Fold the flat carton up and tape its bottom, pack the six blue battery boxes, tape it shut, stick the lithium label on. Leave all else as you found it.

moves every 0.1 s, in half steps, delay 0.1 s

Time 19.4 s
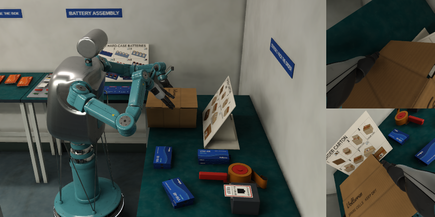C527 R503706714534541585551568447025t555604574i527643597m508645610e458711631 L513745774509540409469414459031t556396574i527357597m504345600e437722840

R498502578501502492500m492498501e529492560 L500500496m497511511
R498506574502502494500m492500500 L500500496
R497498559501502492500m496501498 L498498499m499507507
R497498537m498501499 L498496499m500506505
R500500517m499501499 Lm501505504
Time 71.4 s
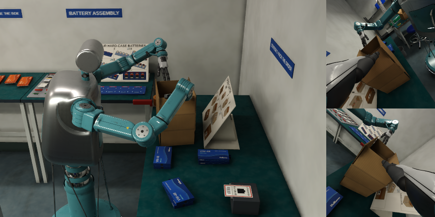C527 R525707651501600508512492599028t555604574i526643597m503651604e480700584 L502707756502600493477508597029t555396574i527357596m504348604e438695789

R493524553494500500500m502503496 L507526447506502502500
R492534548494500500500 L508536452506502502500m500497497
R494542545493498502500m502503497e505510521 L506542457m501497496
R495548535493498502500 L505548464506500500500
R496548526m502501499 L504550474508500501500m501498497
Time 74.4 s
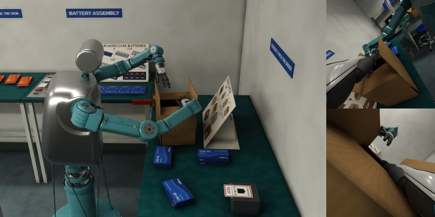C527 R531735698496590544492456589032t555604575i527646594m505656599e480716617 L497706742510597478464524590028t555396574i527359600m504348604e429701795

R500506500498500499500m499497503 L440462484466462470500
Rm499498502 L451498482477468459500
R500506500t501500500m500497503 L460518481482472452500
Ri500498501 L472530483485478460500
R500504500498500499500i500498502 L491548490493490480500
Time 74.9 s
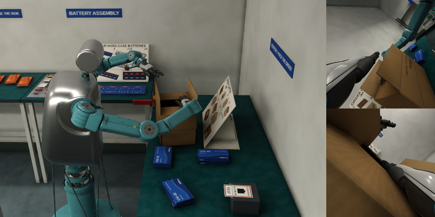C527 R530735699496589544492455589031t556604575i527645595m504654600e480716618 L486704738548581466455556569029t555396574i527359600m504346602e394696805

Ri500497503m500497503 L511560498
R503506499t501500500i501497503m500497504 L517558500
L516542502
Ri500497503m500496504 L523530502502500507500i501500500
Rt497501500i500497503m501497503 L535526505502500511500i502501502
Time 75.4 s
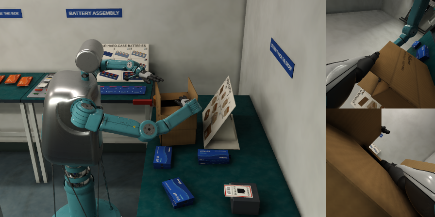C527 R530735699496589545491455589030t558603574i527643597m503653602e480716618 L489713737551578465456559567032t555396574i525353593m504346602e393698805

Ri500497503m501498502 L543526506503500516500i503502503
Rt500500499m501498503 L547530505504500517500m500499499
Rt501500500m501498502 L549534506504500519500i503505506m500499499
Rm501499501 L545542504503500520500i502506507
L537546503504500523500i502507508e547516484
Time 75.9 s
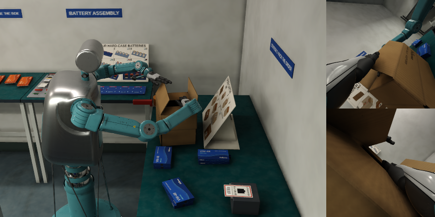C527 R530735699496590544492455589028t556604574i527641598m504652603e480716618 L501719738540584463449554566033t555396574i527352591m504344599e408710801

Ri499499502 L529548502504500523500i502507507m501501501
L519546501503500520500m501502501
R503492493496500500500 L513542501502502518500m501502502
R503462482489500500500i499500500 L506538500503502514500m500502501
R504424472484500498500i499501499m499500501 L503534499504502512500i502503504m500502501
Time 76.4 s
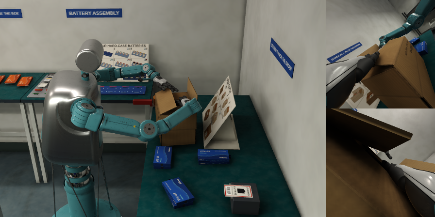C527 R531733698496590543491457590028t556604574i527642599m505652603e480716617 L506728739527588462441547566029t555396574i527357596m505347603e415712798

R503388463480500497500i500502498m499501499e523418485 L501532498502500511500i502503504m500500498
R504368456479500499500e523396490 L500530500502500511500i502503504m500499497
R505356453479500499500 L498528499502502511500i502504505m500498496
R505382465482512502500m500501499 L498524499501502509500i501505505m500497494
R501440498489536507500 Li501505506m499497494
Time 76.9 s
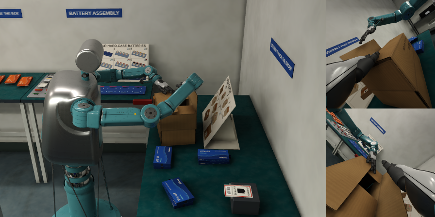C527 R532700686499597525494475597029t556604574i526643597m504653602e485690615 L506734739520590461437542566029t555396574i527358598m505347603e417714797

R499490525496558511500 Li501504505m499497494
R499506536498566512500 L498510499m498499496
R498506538498566512500 Lm499501501
R498506538499564513500 Lt500500501m500502504
R499506536499564513500 Li500504504m500502505
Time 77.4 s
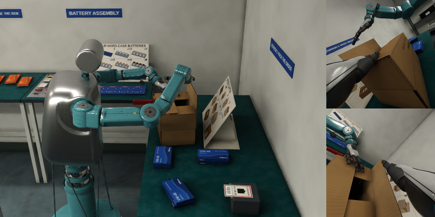C527 R532699694501598521549481585029t556604574i527643597m504653602e485692611 L505734739519590461437542566030t556396574i528357598m504345599e417714797

R499506536498566512500 Lm500501502
R499506536498564512500 Lt500500501m500501502
R499506536498562510500 Lt501501501m501502503
R500504528499550508500e496476539 Lm501502503
R500502517500530504500 Li500503503
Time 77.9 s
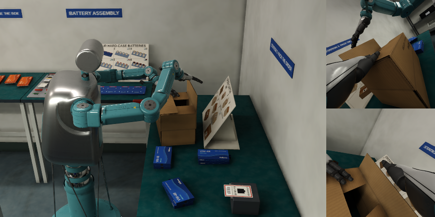C527 R531701702502598518586489550029t556604574i527643597m504653602e485689619 L505734739519590461437542566030t557396574i527358598m504345600e417714797

R500500504499512502500
R499500502 Li500502503m500502503
R499500502500500500500 Lt500500501
Li500502502m500502502
Li500502502m500503503
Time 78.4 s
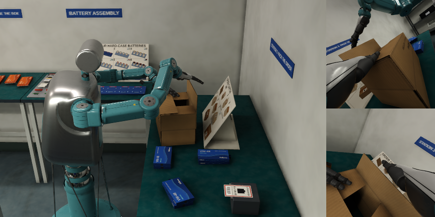C527 R531701704503598518590490542029t556604574i527643597m504653602e484686622 L505734739519590461437542566031t557397575i527357598m504345601e417715797

R500502500
R493518502 Lt499500500m500503503
R483536504500498500500 Lm500501501
R480544503 Lm500501500
R480542501 Lt499500501
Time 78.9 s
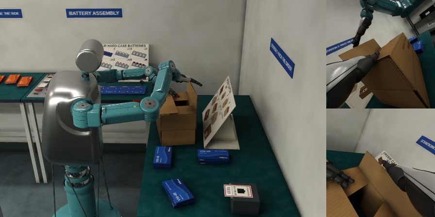C527 R528707704503598518590490543029t556604574i527643597m504653602e485690620 L506734739520590461437542566029t555396574i527357598m504348604e417715797

R482528497 Lt498500501i500501501m501500499
R477514498501498498500 Lm501500498
R469516497499498497500 Lt499500501m501500498
R463518497500500496500 Lt499499501m501500497
R456526498498500495500i500498503 Lm500499496
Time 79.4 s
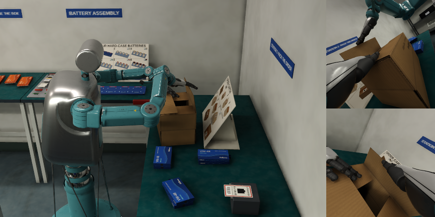C527 R522710704507598520589485543030t556604574i527645595m504654602e485695617 L505734739520590461437542566029t556396574i527357598m505347603e417715797

R452532497498500495500i500497503 L499508502t499500500i501500500m500499496
R454538497498500493500 L499502521t494498501m499501498
R460544498498498493500e497522486 L497494548t492498501m500501499
R468546499498498493500i500497504e497520486 L493490574503500503500t498500501i499501501m499501500
R475544499499500491500i500497504 L490490588t495499501i499501501m500500502
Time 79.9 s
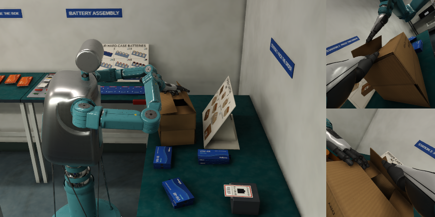C527 R512717703515597520588478543030t556604574i526644596m504654601e485699613 L505733745519591462437541566029t553395574i528356596m505347598e415714798

R483540500498500493500m500499501 L489490596t501501501m500501504
R489534500497498497500i501497503 L487488596501498503500t499499500m500501503
R489536500498498495500 L478488575494484517500t503501499m500502504
R489548500497500492500i501498502 L471492553486468531500t503501499i500499500m500501502
R492552499497500492500t501499501i501497503 L466496538482460540500m500500501
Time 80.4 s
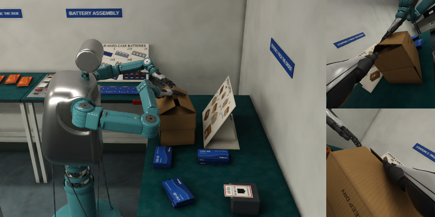C527 R509724703523595522585469542028t554605573i527643596m504653602e484704611 L500730767514591461429537560028t553395575i527357597m505347602e409709801

R494556500497498492500 L463498531481458544500m500499499
R498554499494498487500t502498502i500497505 L461498528481458544500t501500500i500500499
R503550499493498485500i500496505 L461500528481458544500i500501500
R504538500493498491500i500495506m501497503 L461500530482456542500
Rt502498502m501496504 L461500530482456542500
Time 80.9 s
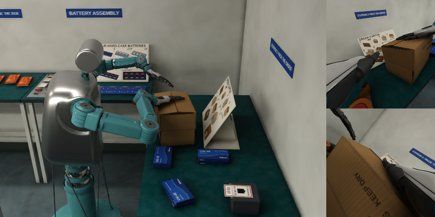C527 R509734702537590522580457542030t554605574i527644596m504655600e482712609 L488730775496584446402507518029t556396574i527357597m505347602e396698805

Ri501496505m501496504 L461498530479456543500i500499500
R500516500494500504500t503498502i500495505 L461500530479458543500
Ri500496504m501497504 L461500530481458544500
Ri500497503 L459500529481456544500i500500499
Rt503498502i500496503 L458500531482456542500i500501500
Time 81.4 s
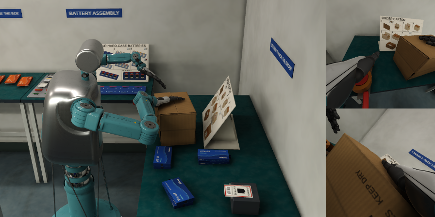C527 R509734702538590522580456542030t556604575i527644596m504654600e482712609 L477729782490570429407468481030t556396574i527356597m505347602e387690805

Ri500495504 L458502531482458542500
Rt503498501i500495505m501496505 L459504529479458543500i500501500
Rt501498501i500496504 L461508530479456543500i500501500
Rt502498501i500497504m500495505 L466516534482456542500i500501500
Ri500496504 L472526534482458542500i501496495
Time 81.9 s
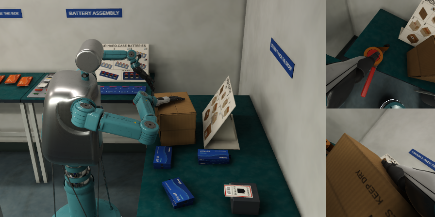C527 R509734702538590522580456542031t556603575i527644596m505654601e482712609 L467730790498553415440432459027t556396574i526362603m505347602e381683805

Rt504498500i500496505m500495506 L484534530481458544500
Rt505498500i499495506 L496542526481458544500
Ri499495506m500495506 L506546524482458542500i500496495
Rt505498500 L509548521482458542500
Rm500494506 L511548517481458544500
